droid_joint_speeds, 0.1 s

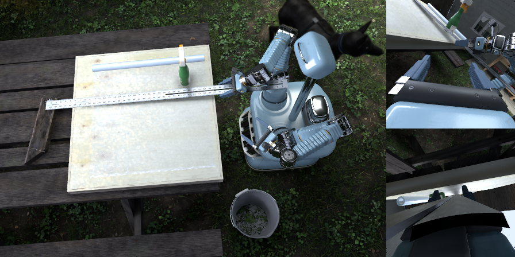R joints -108 10 -52 92 -49 71 -118, 413 11 830, 79 -3 -61, 4 100 0, 55. L joints 17 -37 -7 117 58 78 117, 302 234 841, 61 -78 -15, -69 -61 38, 94. Torso joints 99. Camera 550 877 2429, 1 -39 -92, -100 8 -5

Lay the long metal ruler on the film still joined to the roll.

[0.03, -0.11, 0.02, 0.23, 0.01, 0.00, 0.08, 0.52, 0.00, 0.00, 0.00, 0.00, 0.00, 0.00, 0.00, 0.00, 0.000]
